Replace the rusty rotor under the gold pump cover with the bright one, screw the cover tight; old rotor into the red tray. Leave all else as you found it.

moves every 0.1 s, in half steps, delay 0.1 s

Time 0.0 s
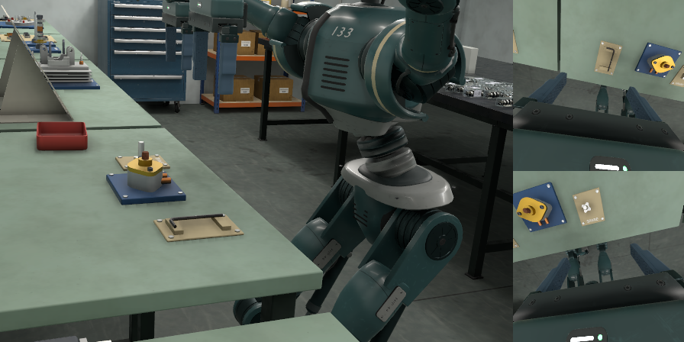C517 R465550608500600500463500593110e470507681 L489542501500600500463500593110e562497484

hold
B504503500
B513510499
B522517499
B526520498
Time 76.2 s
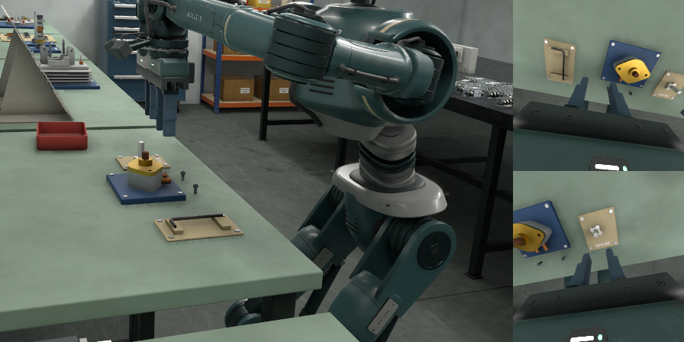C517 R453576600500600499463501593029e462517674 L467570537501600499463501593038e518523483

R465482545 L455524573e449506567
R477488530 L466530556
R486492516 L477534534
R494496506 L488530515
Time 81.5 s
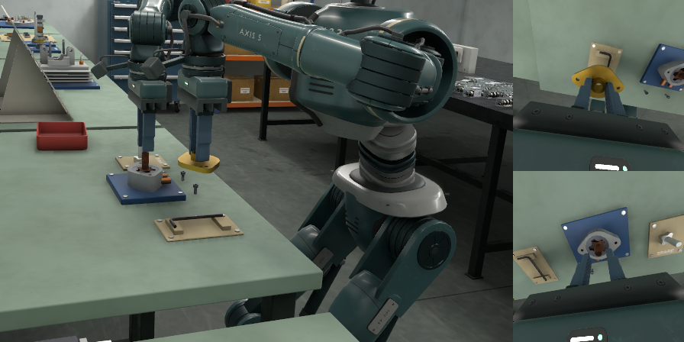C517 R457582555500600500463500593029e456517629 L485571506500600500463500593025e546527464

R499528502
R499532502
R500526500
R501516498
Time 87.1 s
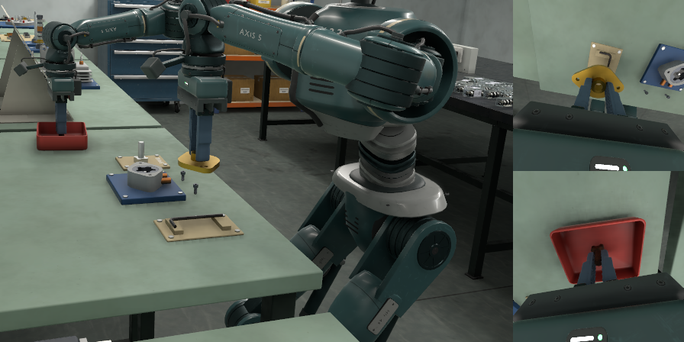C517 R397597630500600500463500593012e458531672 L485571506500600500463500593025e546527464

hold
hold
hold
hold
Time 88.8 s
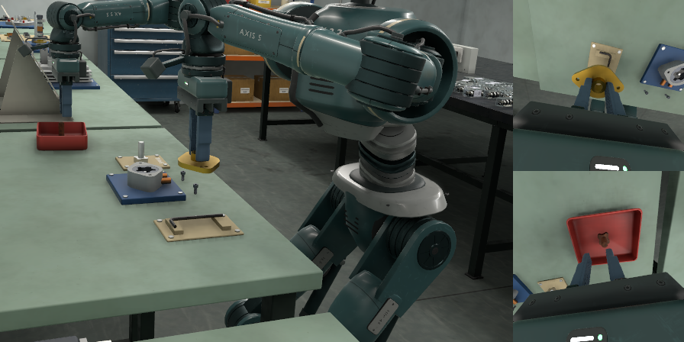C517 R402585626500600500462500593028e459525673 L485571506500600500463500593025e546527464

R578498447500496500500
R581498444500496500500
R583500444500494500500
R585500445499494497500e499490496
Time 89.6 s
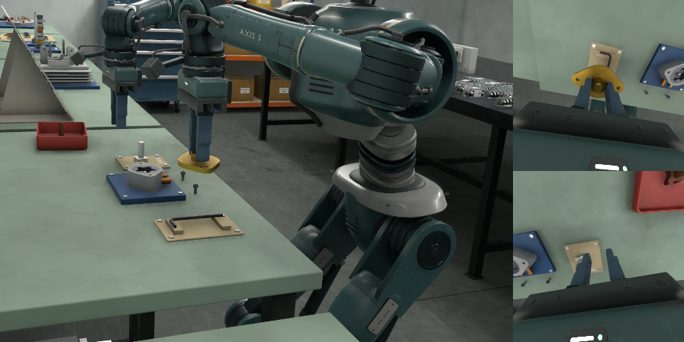C517 R439584601499600500456500590028e460521673 L485571506500600500463500593025e546527464

R553506463501496498500
R539512473
R522516484498498499500
R508516494
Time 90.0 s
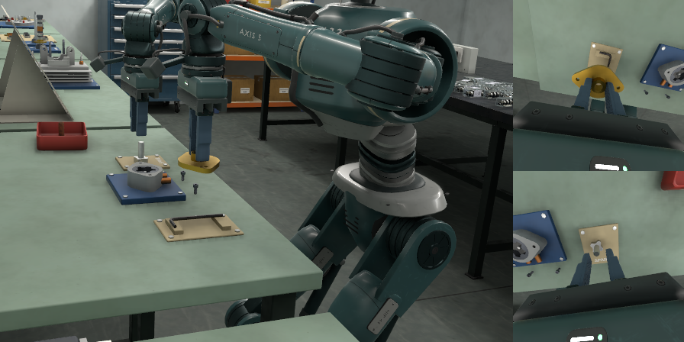C517 R448586595500600500454500589028e458521669 L485571506500600500463500593025e546527464

R503510499
hold
hold
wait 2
R501508503
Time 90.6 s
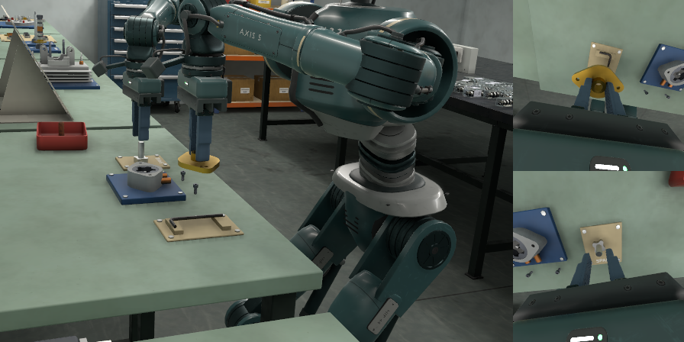C517 R448588595500600500454500589028e458522668 L485571506500600500463500593025e546527464

R503518503
R503530503
R502534501
R500528500
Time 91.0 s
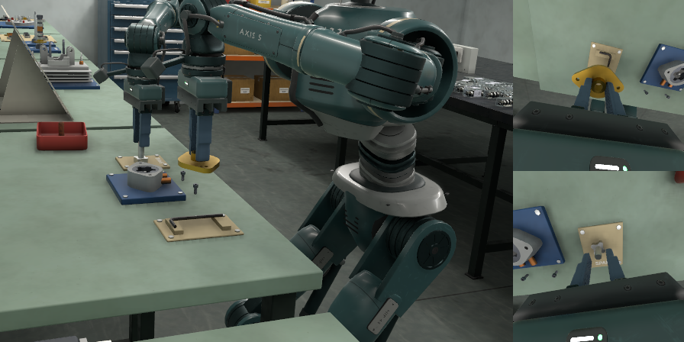C517 R449592596500600500454500589028e458523668 L485571506500600500463500593025e546527464

R498518499
hold
R500502500
R500500500500500500472
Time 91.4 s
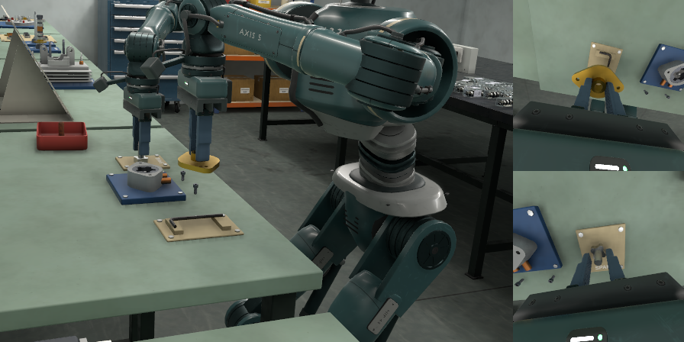C517 R449596595500600500454500589028e457525668 L485571506500600500463500593025e546527464

hold
hold
hold
hold
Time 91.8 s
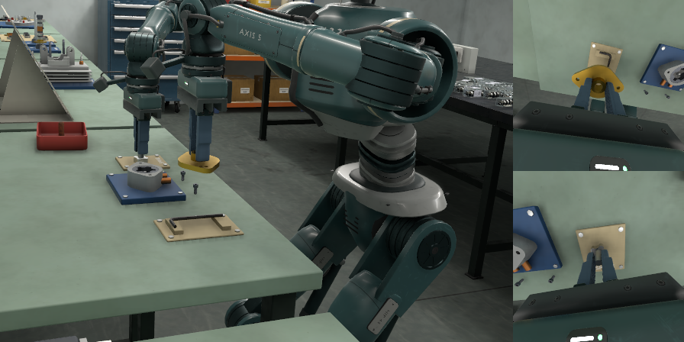C517 R449596596500600500454500589012e457525668 L485571506500600500463500593025e546527464

hold
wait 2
R500488500
R500476500
R502454501e506474502
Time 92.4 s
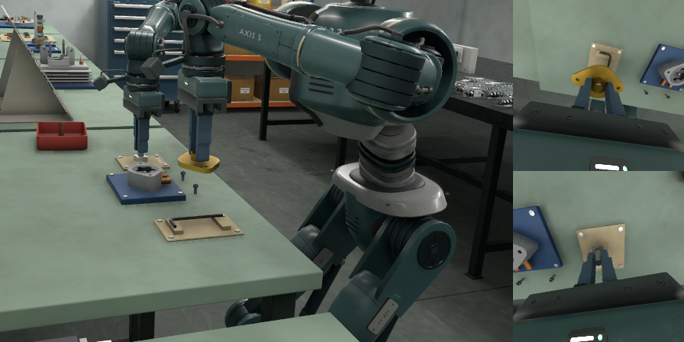C517 R449593595500600500454500589012e458524668 L485571506500600500463500593025e546527464

R503438497
R503436484500502500500
R507446468500506500500
R512466443500508500500
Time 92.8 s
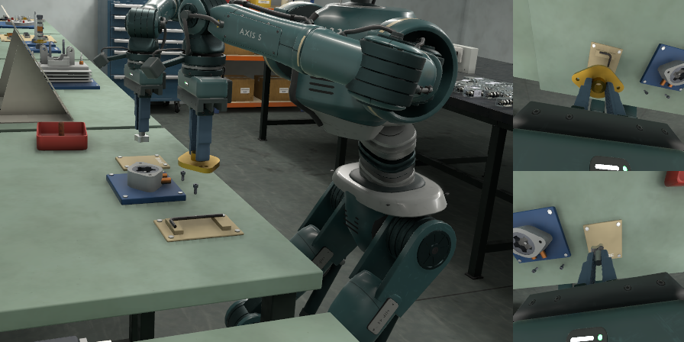C517 R450581592500600500456500590012e458518666 L485571506500600500463500593025e546527464

R515486421500512500500
R518498407500514500500e487486409
R518500405500514500500
R520500407500514500500
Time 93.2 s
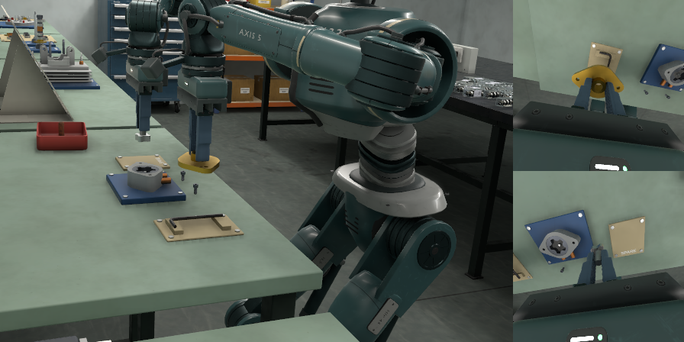C517 R453579573500600501464500593012e455515647 L485571506500600500463500593025e546527464

R519500415498512499500
R514502429498510499500
R510506446499508502500
R507514467
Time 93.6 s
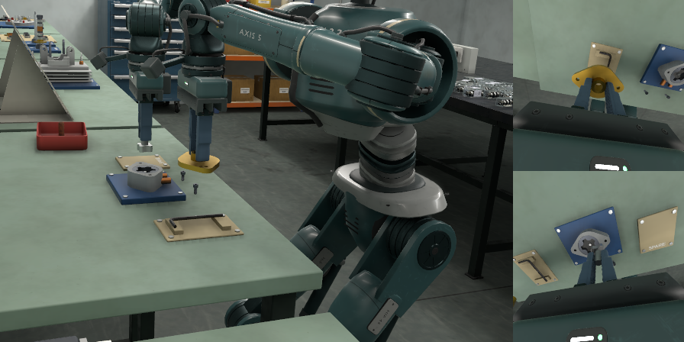C517 R456579559501600500471500596012e456516634 L485571506500600500463500593025e546527464

R503520484498502499500
R499520496
R498516499
R500508500
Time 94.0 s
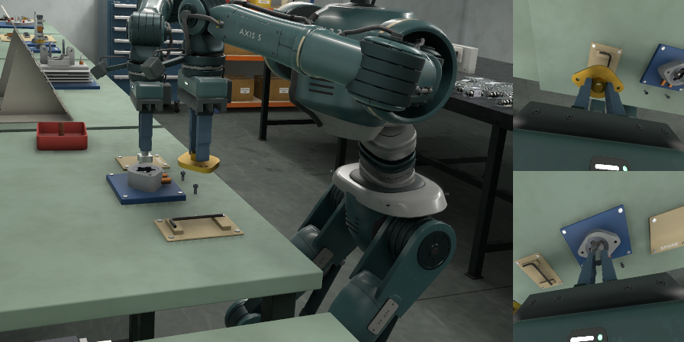C517 R456583555500600500473500596012e456518629 L485571506500600500463500593025e546527464

hold
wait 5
R499502502
R499506502
R502508501
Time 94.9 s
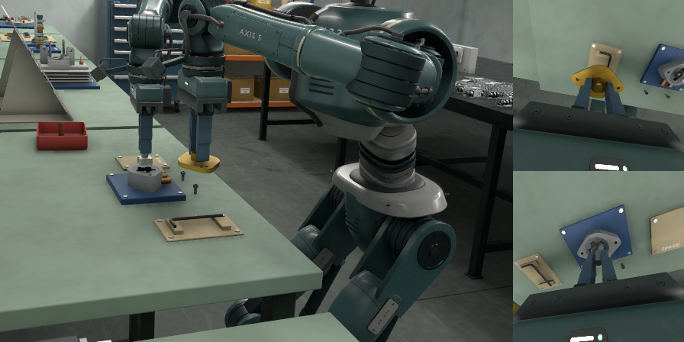C517 R456584555500600500473500596012e456518629 L485571506500600500463500593025e546527464

R502506501
R500508500
R500510500
R500510500
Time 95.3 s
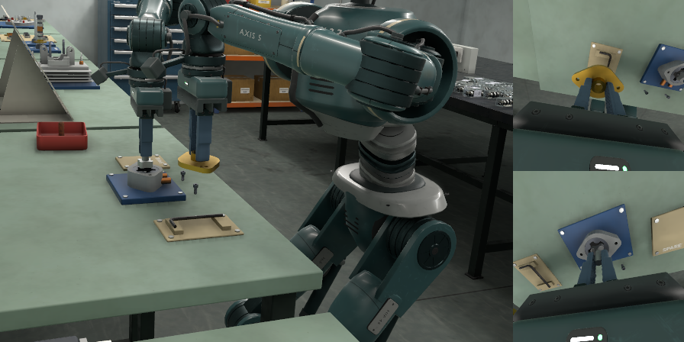C517 R457586556501600500473500596012e455519629 L485571506500600500463500593025e546527464

R500508500
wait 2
R500504500
R500502500
hold
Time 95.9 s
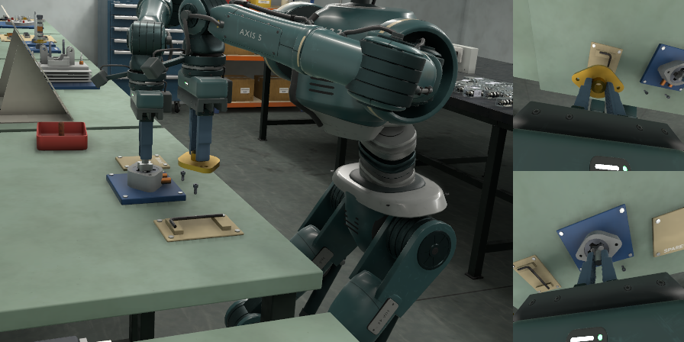C517 R457587556500600500473500596012e455520629 L485571506500600500463500593025e546527464

R499502497
hold
R500502500
hold
R501502503
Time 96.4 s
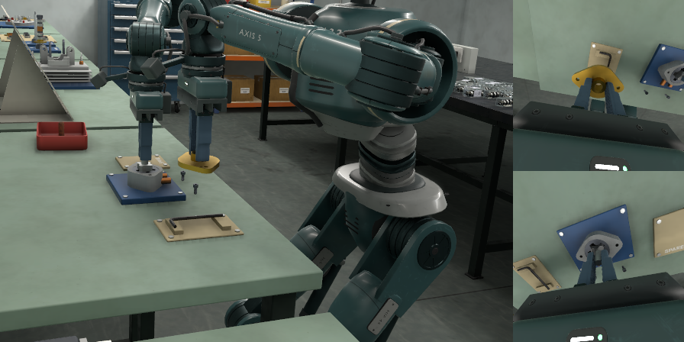C517 R456587555500600500473500596012e455520629 L485571506500600500463500593025e546527464

R500502500
hold
hold
hold
R500506500
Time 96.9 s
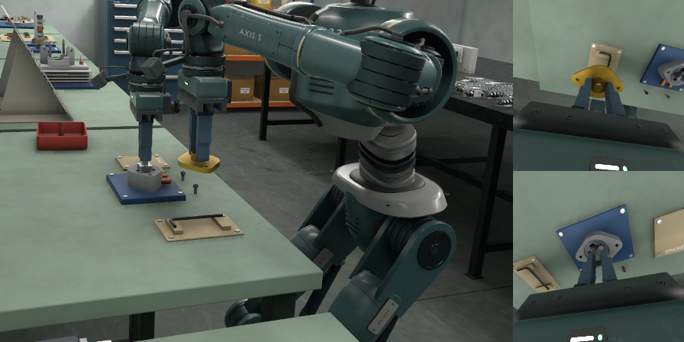C517 R456587555500600500473500596012e455520629 L485571506500600500463500593025e546527464

R500512500
R500512500
R500510500
hold
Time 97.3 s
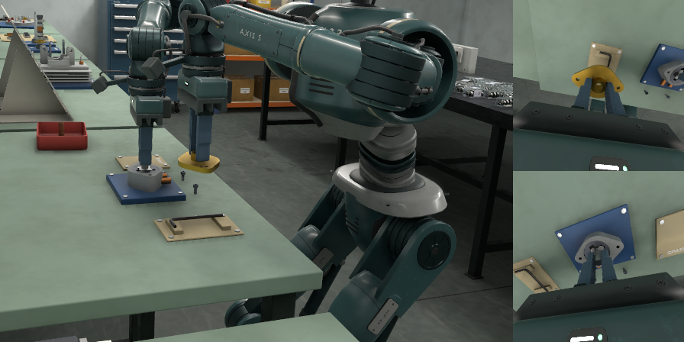C517 R456590555501600500473501596012e455521629 L485571506500600500463500593025e546527464

hold
R499502502500500500516
hold
R500502500
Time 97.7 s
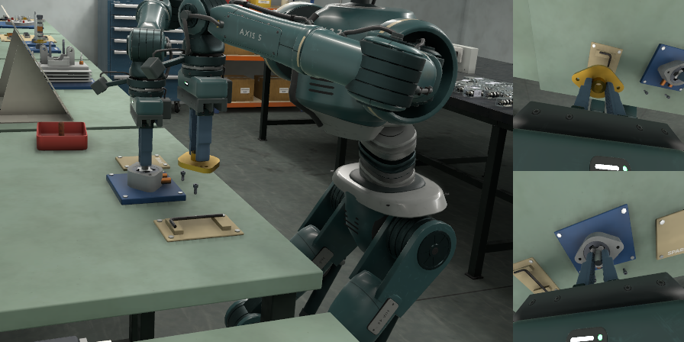C517 R456590556500600500473500596019e455521629 L485571506500600500463500593025e546527464

hold
hold
hold
R500488500e503486499
R500476500 L499500502
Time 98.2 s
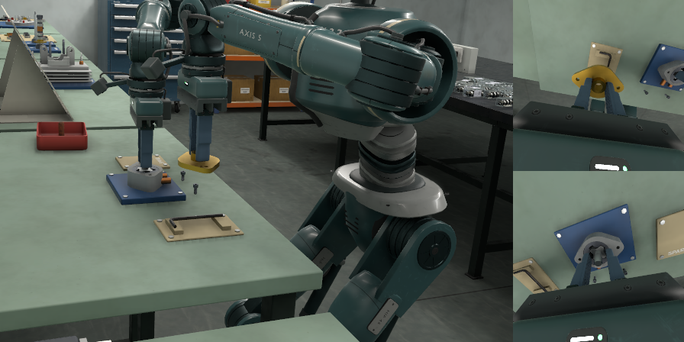C517 R456590556500600500473500596028e455521629 L485571506500600500463500593025e546527464

R501456503 L497500509
R499444508500500500490 L488502521
R493448525500498500500 L475502540
R488462547 L465502558
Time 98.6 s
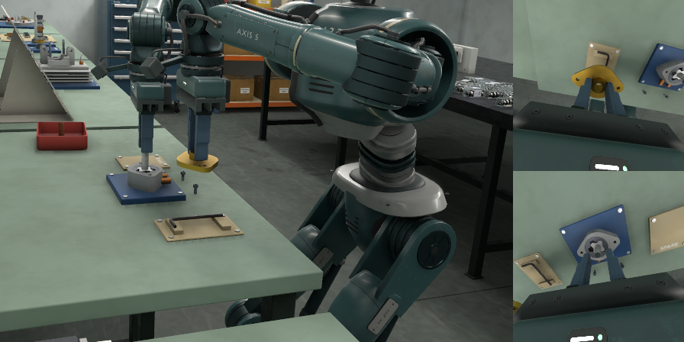C517 R457581556500600500473500596026e456517630 L484571508500600500463500593025e544527465

R482478570500496500500 L457504576
R480486588500494500500 L451504585e424488548
R477490598502494501500 L450504589
R476490600502496501500e511496595 L450504589
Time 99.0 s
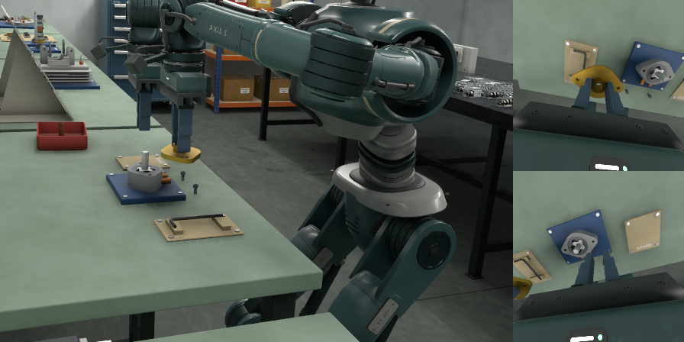C517 R453576570500600499470501595018e456514645 L475572524501600500463500593025e529526473

R477490598502496501500 L449506586
R478490598500494500500 L450504584
R477490596 L455504580
R478490588503496499500 L462504567499500502500
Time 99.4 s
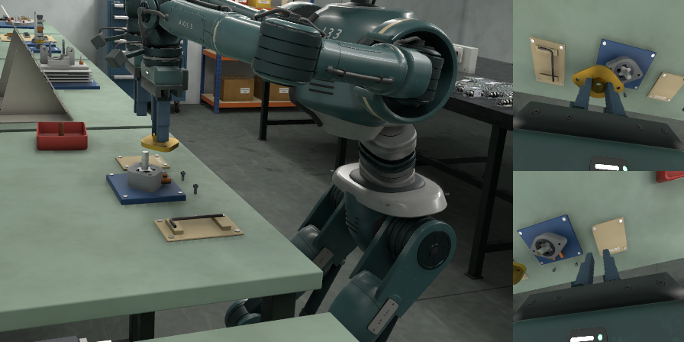C517 R448573592499600500466500594018e459515666 L464573543501600500463500593025e514525487

R484492571503496499500 L470512549
R487494555 L481520531
R491496537502498501500e517500531 L490522516
R495496521 L498518506
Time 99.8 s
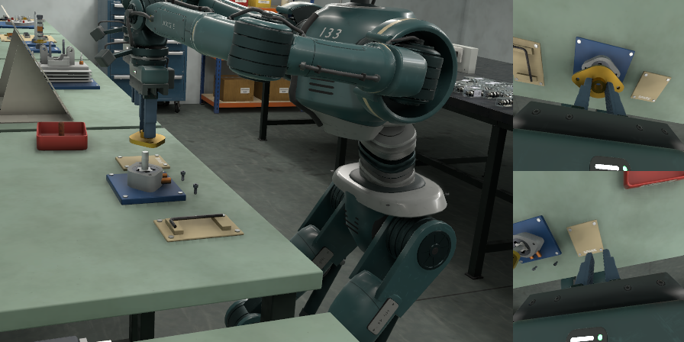C517 R445572608500600500464500593018e464518680 L458576554500600500463500593025e506526498

R499498510 L500510500
R499500502500500500500
hold
hold
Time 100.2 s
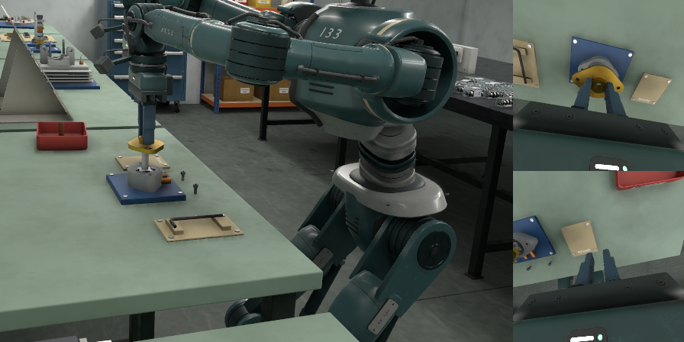C517 R444571611500600500463500593018e466518682 L457579555500600500463500593025e506527498

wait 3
L500506500500498500500e503496497
L498512499
L499514497
L500516500
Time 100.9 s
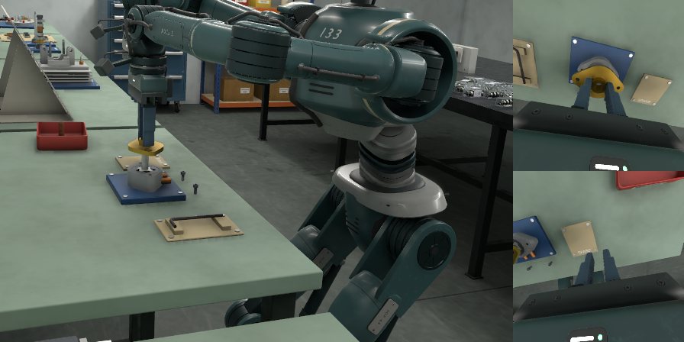C517 R444571611500600500463500593018e466518682 L457580555500600500462500593025e506527498

L500522500
L500528500
L500528500
L500524500
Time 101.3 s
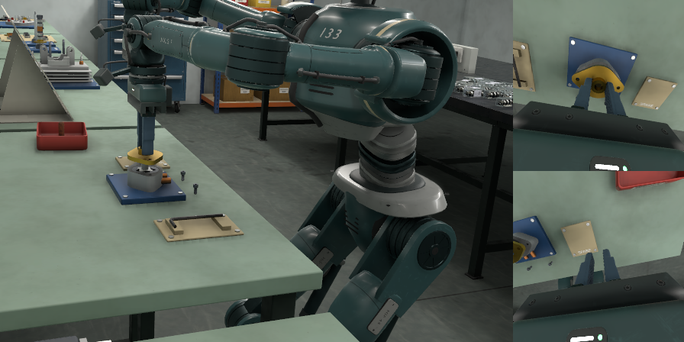C517 R444571611500600500463500593018e466518682 L457585555500600500462500593025e506530498

L500518500
L500514500
hold
hold
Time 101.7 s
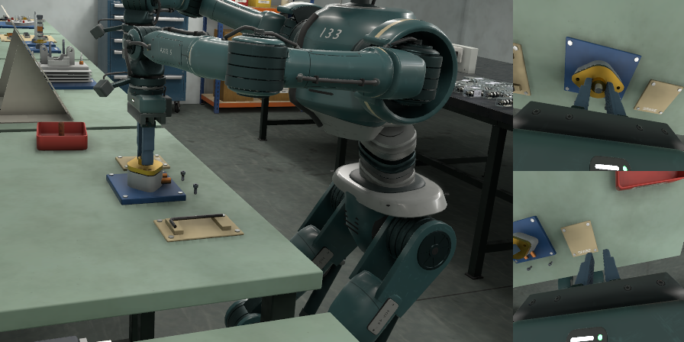C517 R444571611500600500463500593018e466518682 L457589555500600500462500593025e505532498

hold
L500500500500500500513
hold
hold
hold
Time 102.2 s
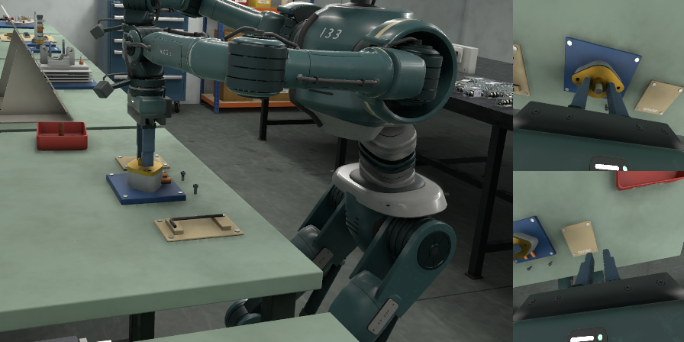C517 R444571611500600500463500593018e466518682 L457589555500600500462500593036e505532498

hold
hold
L500490500
L500476500
L501456498
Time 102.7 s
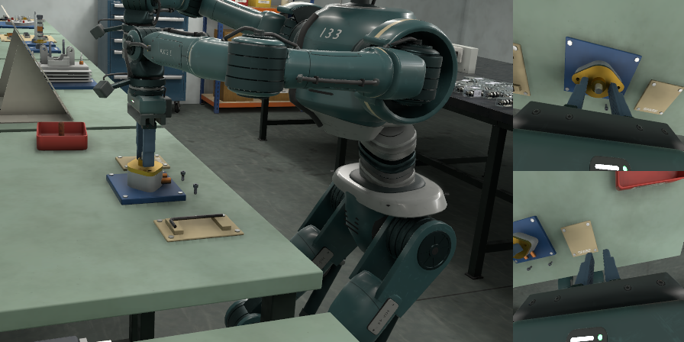C517 R444571611500600500463500593018e466518682 L457588555500600500462500593038e505531498

R501500498 L504444495
R508502490500494500500 L514448479e515468482
R516504478500486500500 L524464462
R528508457500480500500 L534478438
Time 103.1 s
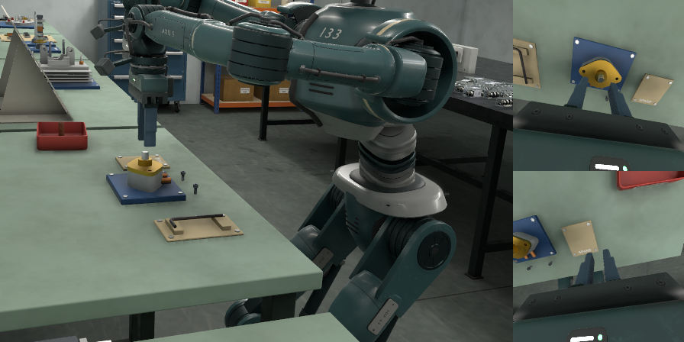C517 R444571610500600500462500592018e465518681 L458578553500600500462500593038e507527496

R541514438500476500500 L544488422
R551516420500474500500 L549490415
R558516412500474500500e473486421 L551490414
R561516411500474500500e476486411 L552490412
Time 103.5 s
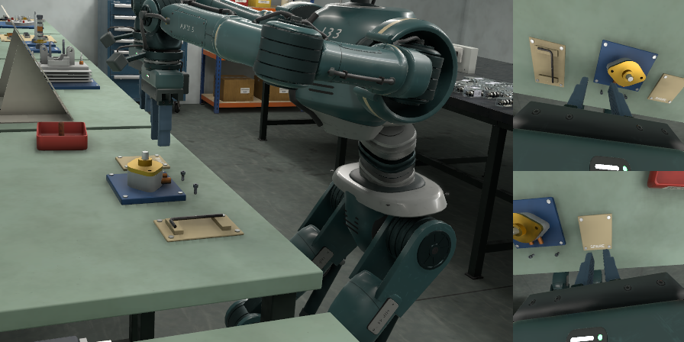C517 R453574597499600500446499584018e461517671 L467574537500600500462500593038e518526482

R558516412500474500500e480490411 L552490412
R559518410498476499500e485496404 L548492417
R559518410498476499500 L545492425501502498500
R559518410498474499500 L536494438
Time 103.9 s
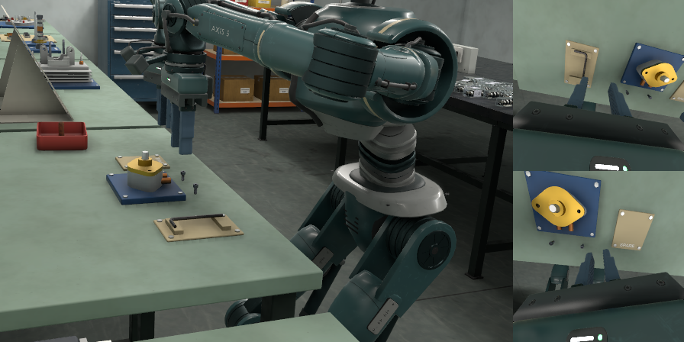C517 R465578578499600500431499573018e456514651 L478572518500600500462500593038e534526470

R557518414500474500500 L527496452
R550528424500474500500 L519496469500500500500
R541538438500474500500 L513498481
R526546462498474499500e506520453 L505498491
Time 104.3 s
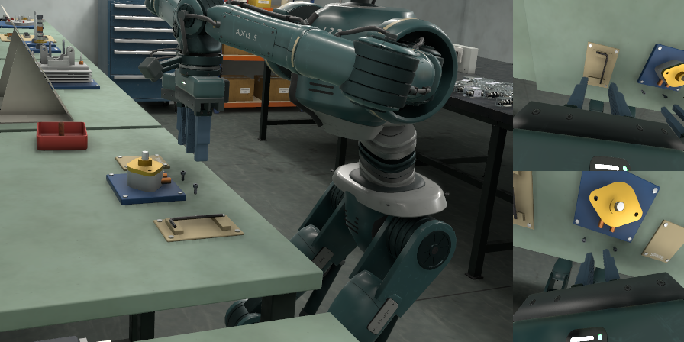C517 R478583558499600501417499556018e457518626 L485571507500600500463500593038e546528464

R511550481498476499500 Le502492501
R503540492498480499500
R500526500500484500500
R499512502500490500500
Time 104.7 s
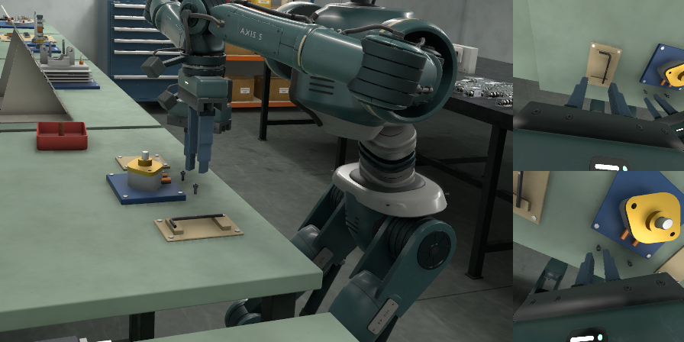C517 R481592554500600500409500542018e457521622 L485571506500600500463500593038e546527464

hold
hold
hold
hold
R500506500
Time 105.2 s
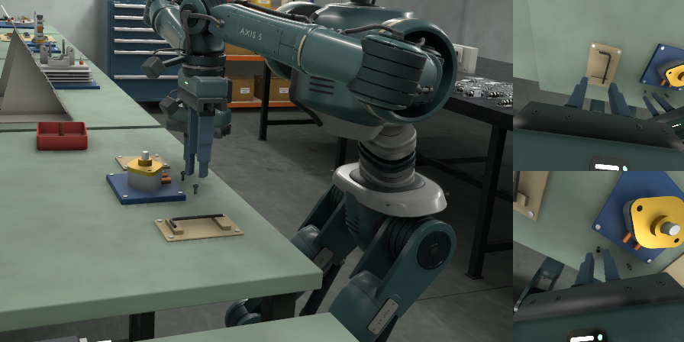C517 R481594554500600500408500538018e457522622 L485571506500600500463500593038e546527464

R498514499
R498520499
R500522500
R501518498
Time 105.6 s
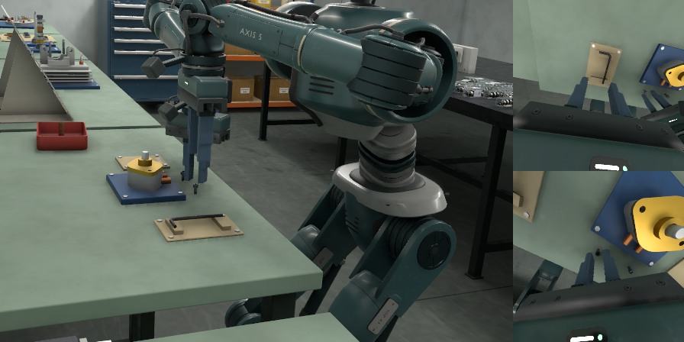C517 R481597554500600500408500538018e456524622 L485571506500600500463500593038e546527464

R501512498
R500506500
hold
hold
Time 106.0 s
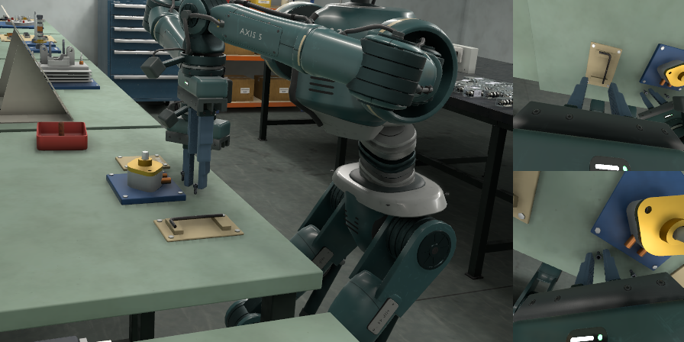C517 R481599554500600500408500538018e456525621 L485571506500600500463500593038e546527464

R500500500500500500482
hold
hold
hold
hold
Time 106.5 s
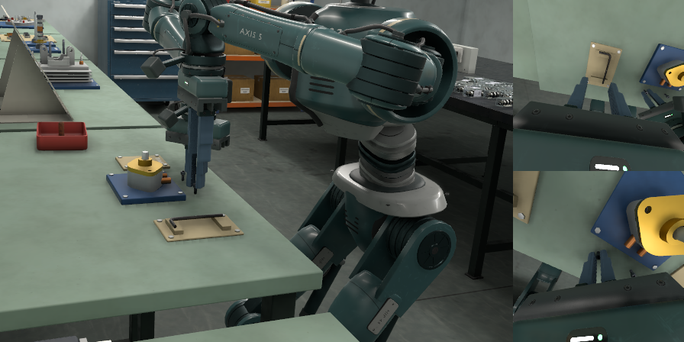C517 R481599554500600500408500538009e456525621 L485571506500600500463500593038e546527464

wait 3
R500488500
R500472500
R498448499
R494430498
